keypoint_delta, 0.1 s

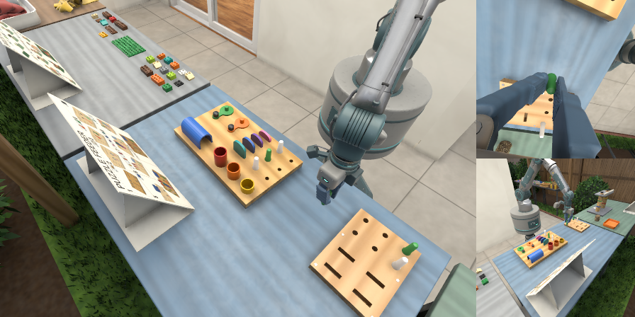R 247 609 375, 5 100 1, 75 -5 66, 15. Base. Camera 729, 1 78 63, 100 -1 0

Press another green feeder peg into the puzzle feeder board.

R453498538504500506494501498 B500500500
